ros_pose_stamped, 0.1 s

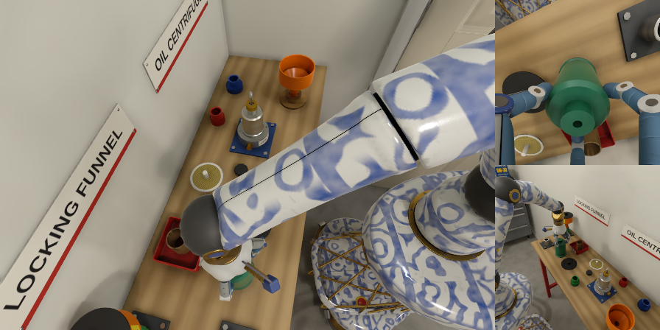R 531 64 106, 0 -1 -100, 93 38 0, 68, tips 0 -42 146, 37 22 146, -35 21 146. Base. Camera 474 164 665, 3 -51 -86, -100 4 -6
pose: {position: {x: 0.5311, y: 0.0635, z: 0.1061}, orientation: {x: 0.558, y: 0.830, z: -0.002, w: 0.003}}
gripper: {position: 0.0679}
thumb: {thumb_x: 0.0000, thumb_y: -0.0423, thumb_z: 0.1456}
index: {index_x: 0.0365, index_y: 0.0225, index_z: 0.1459}
middle: {middle_x: -0.0352, middle_y: 0.0206, middle_z: 0.1456}
base: {forward: 0.0000, left: 0.0000, turn_left: 0.000}

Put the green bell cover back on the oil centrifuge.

pose: {position: {x: 0.5312, y: 0.0636, z: 0.1099}, orientation: {x: 0.558, y: 0.830, z: -0.002, w: 0.003}}
gripper: {position: 0.0529}
thumb: {thumb_x: 0.0000, thumb_y: -0.0055, thumb_z: 0.1312}
index: {index_x: -0.0069, index_y: -0.0051, index_z: 0.1214}
middle: {middle_x: 0.0063, middle_y: -0.0034, middle_z: 0.1221}
